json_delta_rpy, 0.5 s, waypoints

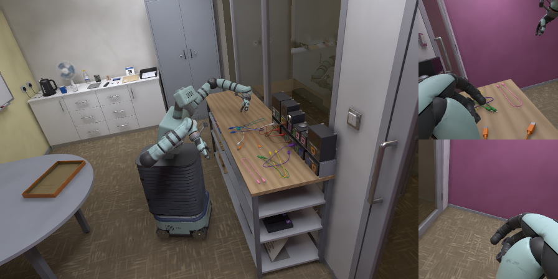R 424 -480 242, 52 5 -85, 10 -99 0, 37, tips 12 5 95, 13 73 96, 5 37 62. L 577 158 194, -37 -53 -76, -47 82 -34, 37, tips 12 -5 95, 13 -74 96, 5 -36 62. Base. Camera 681 -1646 1013, -18 85 -49, 98 13 -13

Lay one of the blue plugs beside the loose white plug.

{"right": {"position": {"x": -0.1, "y": -0.2, "z": -0.1}, "grip": 0.47, "thumb": {"thumb_x": 0.1, "thumb_y": -0.4, "thumb_z": 0.4}, "index": {"index_x": -0.1, "index_y": 0.2, "index_z": -0.2}, "middle": {"middle_x": 0.0, "middle_y": -0.3, "middle_z": -0.5}}, "left": {"position": {"x": -45.0, "y": 37.3, "z": -51.7}, "rotation": {"roll": 17.3, "pitch": 9.1, "yaw": -25.7}, "grip": 0.47, "thumb": {"thumb_x": -0.2, "thumb_y": 0.1, "thumb_z": 0.4}, "index": {"index_x": 0.2, "index_y": -0.3, "index_z": -0.1}, "middle": {"middle_x": 0.0, "middle_y": -0.3, "middle_z": -0.4}}, "base": {"forward": 0.0, "left": 0.1, "turn_left": 0.0}}
